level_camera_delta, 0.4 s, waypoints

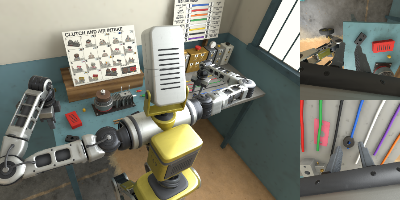R 407 890 1064, 0 100 0, 82 0 -57, 36. L -337 718 575, 0 100 -1, -25 1 97, 23. Base. Camera 1696, 7 68 73, 99 -10 0

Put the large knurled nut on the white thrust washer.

R499530503500499499500 L500500500 B500500500
